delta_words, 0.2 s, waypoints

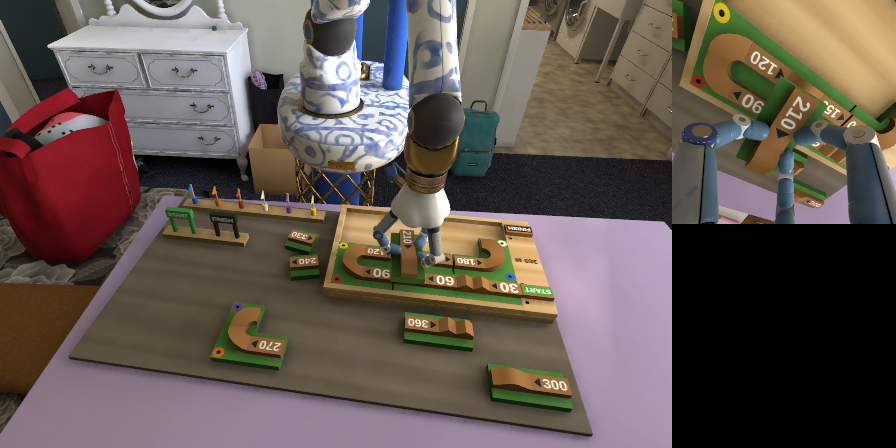R 136 497 508, 0 100 -1, 100 0 -8, 26, tips 0 -27 133, 15 11 131, -14 11 131. Base. Camera 594, 0 65 76, 100 0 0

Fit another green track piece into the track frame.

R right 21 away 18 cw 20 close 15t500509496i500492497m500492498
